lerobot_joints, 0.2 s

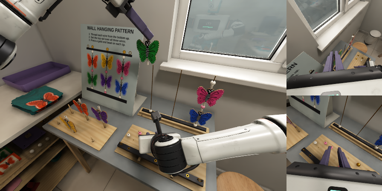R joints 90 10 -110 116 -144 74 100, 459 64 798, 64 25 -73, 36 -93 -1, 28. L joints 110 33 -73 62 -71 81 -19, 629 132 1162, 40 -57 -72, -82 -58 1, 8. Torso joints 265. Base. Camera 154 23 1248, 77 21 -60, 26 -96 0
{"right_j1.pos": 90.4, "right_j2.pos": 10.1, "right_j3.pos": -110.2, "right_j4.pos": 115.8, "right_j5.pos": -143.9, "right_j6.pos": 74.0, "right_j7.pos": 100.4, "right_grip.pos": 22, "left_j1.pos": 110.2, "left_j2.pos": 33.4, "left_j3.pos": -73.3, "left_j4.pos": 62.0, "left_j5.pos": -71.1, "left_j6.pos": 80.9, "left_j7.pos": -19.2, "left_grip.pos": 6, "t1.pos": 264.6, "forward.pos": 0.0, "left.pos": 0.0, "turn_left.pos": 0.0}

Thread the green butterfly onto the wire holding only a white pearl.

{"right_j1.pos": 90.4, "right_j2.pos": 10.0, "right_j3.pos": -110.2, "right_j4.pos": 115.8, "right_j5.pos": -143.9, "right_j6.pos": 74.0, "right_j7.pos": 100.4, "right_grip.pos": 22, "left_j1.pos": 110.1, "left_j2.pos": 29.5, "left_j3.pos": -73.7, "left_j4.pos": 57.8, "left_j5.pos": -72.1, "left_j6.pos": 79.7, "left_j7.pos": -19.9, "left_grip.pos": 0, "t1.pos": 264.6, "forward.pos": 0.0, "left.pos": 0.0, "turn_left.pos": 0.0}
